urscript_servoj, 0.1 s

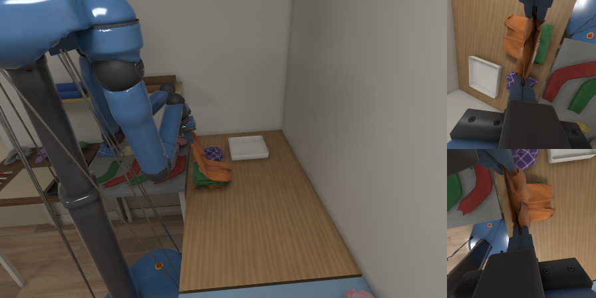R joints -52 7 111 -7 -103 -15, 370 111 292, 25 14 -96, 88 -45 17, 4. L joints 11 -9 127 16 -103 -121, 419 222 292, 30 -22 -93, -84 39 -37, 6. Torso joints 839. Camera -32 -896 895, 43 74 -53, 85 -52 -5
servoj([-0.9015, 0.1192, 1.9447, -0.1147, -1.7904, -0.2609]) # right
rq_move(243) # right
servoj([0.2002, -0.1535, 2.2237, 0.2840, -1.7953, -2.1166]) # left
rq_move(240) # left
set_torso([0.839])

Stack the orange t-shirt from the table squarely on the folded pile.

servoj([-0.9049, 0.0960, 1.9215, -0.0970, -1.7432, -0.2488]) # right
rq_move(255) # right
servoj([0.1910, -0.1684, 2.1925, 0.2584, -1.7723, -2.1252]) # left
rq_move(236) # left
